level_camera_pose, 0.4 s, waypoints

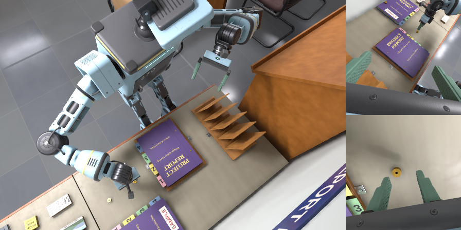R -229 1141 171, 0 100 -1, -82 -1 -58, 46. L 130 795 525, -39 65 -66, -89 -9 45, 110. Base. Camera 1195, -2 90 43, 100 2 0
R443785293500600499418499442046 L532699381461565434411491545110 B500500500

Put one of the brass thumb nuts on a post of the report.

R443785293500600499418499442043
